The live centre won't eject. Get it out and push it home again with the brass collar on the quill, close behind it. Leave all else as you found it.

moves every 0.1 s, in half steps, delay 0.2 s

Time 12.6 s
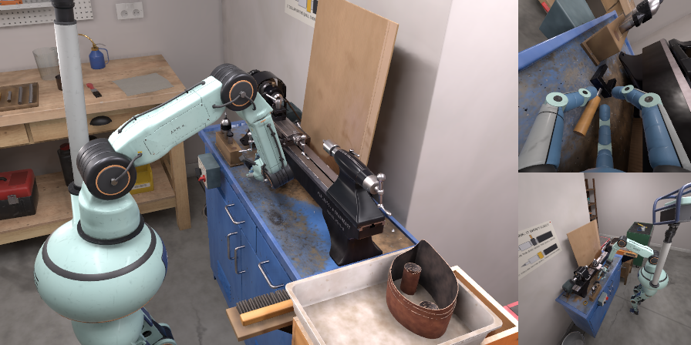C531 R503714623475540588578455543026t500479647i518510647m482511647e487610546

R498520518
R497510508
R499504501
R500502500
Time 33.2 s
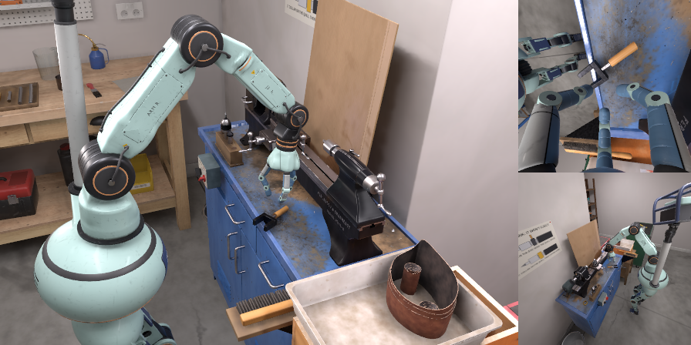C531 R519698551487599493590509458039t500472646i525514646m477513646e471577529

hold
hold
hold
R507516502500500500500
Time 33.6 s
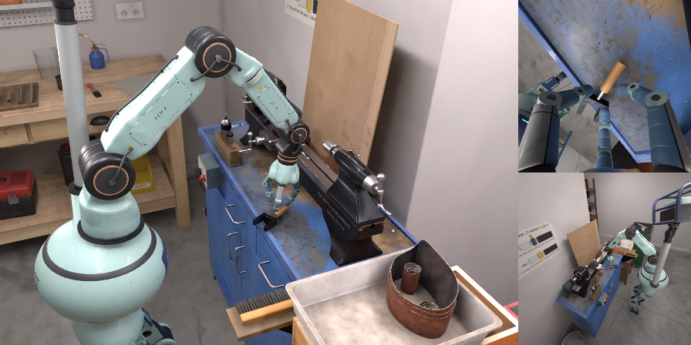C531 R519708557486599499577511437039t500472646i525514646m477513646e475581531

R513534502499500501500
R510540502
R503534500
R497528500500500500500
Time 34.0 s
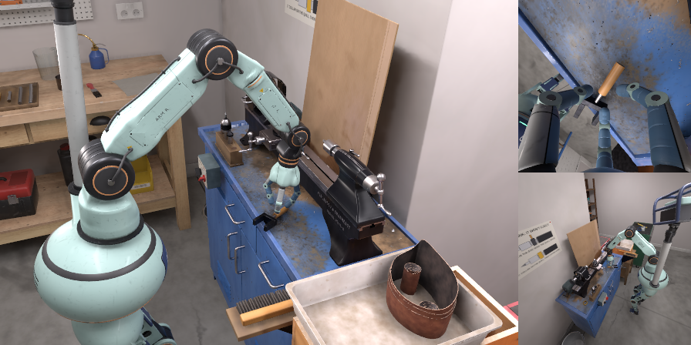C531 R520712557485599499577511437039t500472646i525514646m477513646e478586532

R496522498
hold
R499506499m498501501
Rt500504500i497498500m502499501
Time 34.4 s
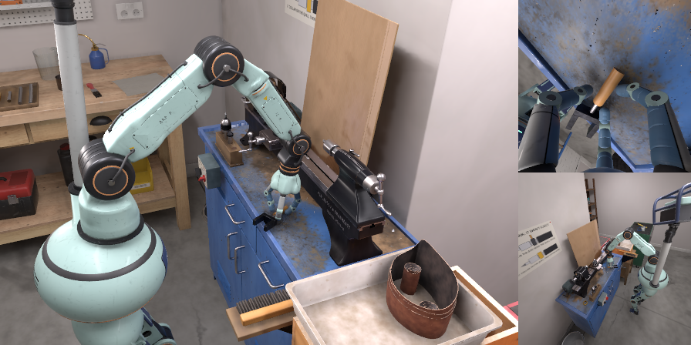C531 R520717557485599498577511437039t500472646i525514646m478513646e480588533

R497506500
Rt500504501i497498501m502498501
Rt500504500i496498500m503498500
Rt500505500i496498500m502497501
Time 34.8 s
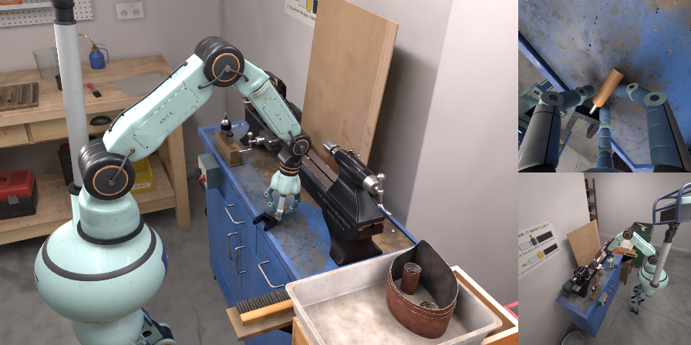C531 R520717557485599498577510437033t500475646i522512646m480512646e480588533

Rt500506500i495498500m500499501
Rt500505500i501500500m498500500
Rt500506497i492495496m508494496
Rt500518490i477486486m523485485
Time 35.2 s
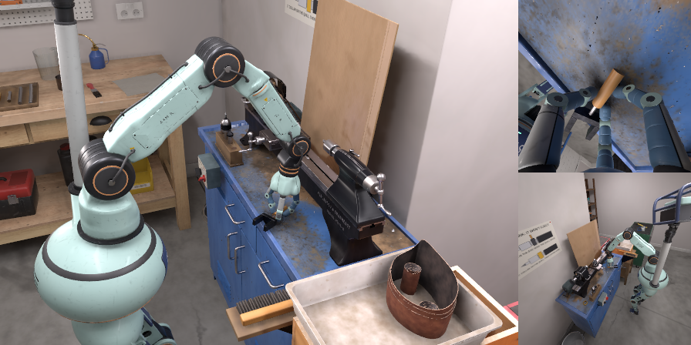C531 R520718557485599498577511437025t500480647i518511647m483511647e480588533

Rt500528481i466479473m534479472
R500490500t500524485i476483481m525483480
R497472500t500522488i486487488m515486488
R496456498
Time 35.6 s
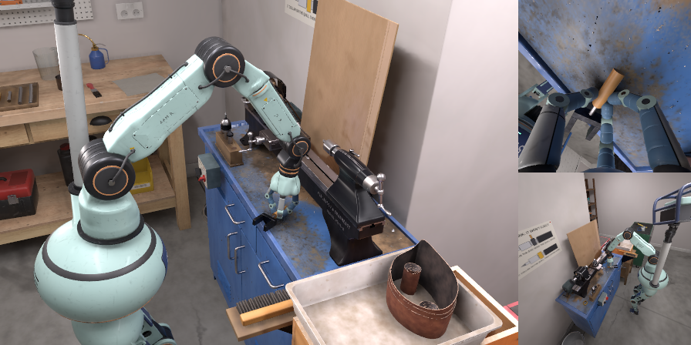C531 R520718557485599499577511437010t500482646i506509641m495509641e480588533

R496450498t500523487i484486487m516485486
R496460498t500526484i481484483m519483482
Rt500528482i478482480m522481479
R500496500t500530481i477481478m523480477
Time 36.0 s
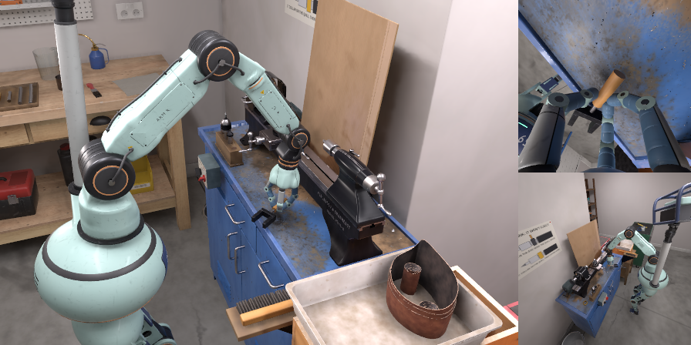C531 R519709557485599499577511437010t500482646i506509641m495509641e475582531

hold
hold
R499480499499496501500
R499460496497488500500
